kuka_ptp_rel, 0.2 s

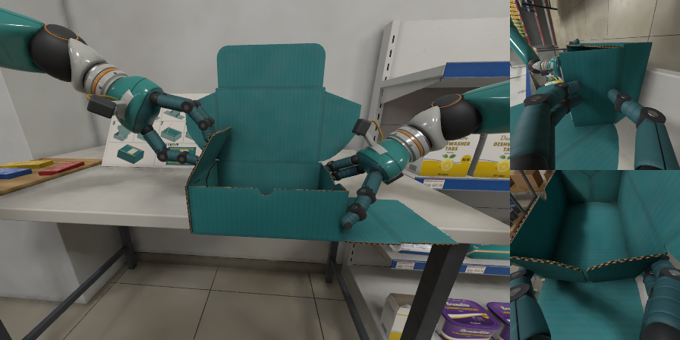R joints 83 63 -75 86 139 -49 10, 533 -92 37, -3 80 -60, 100 5 1, 126, tips 0 -93 134, 12 75 144, -12 73 146. L joints 84 80 -69 103 139 -45 -74, 506 133 132, 8 -81 -58, 8 59 -80, 37, tips 0 28 146, 12 -27 147, -12 -26 147. Torso joints 431. Base. Head 5 18. Camera 195 9 191, 95 9 -30, 9 -100 0

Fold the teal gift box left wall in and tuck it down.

R: SET_middle({middle_x 0.0, middle_y 1.1, middle_z 0.0})
L: PTP_REL {A1 5.34, A2 -0.74, A3 -4.71, A4 1.52, A5 -9.67, A6 -0.59, A7 9.55}
L: GRIP(36.2)
L: SET_thumb({thumb_x 0.0, thumb_y -1.9, thumb_z -0.5})
L: SET_index({index_x 0.0, index_y 1.5, index_z -0.3})
